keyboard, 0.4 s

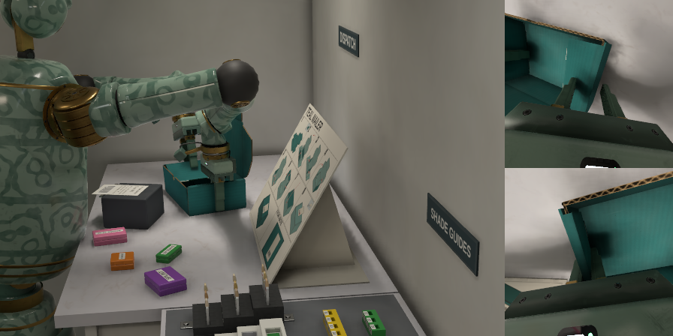R -102 592 1776, 1 100 0, -35 0 94, 9. L -182 544 1978, 12 94 -32, -34 34 88, 45. Base. Camera 610, -1 27 96, 100 3 0

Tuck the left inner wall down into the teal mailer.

R> x2 L> f34 i17 j6 x1
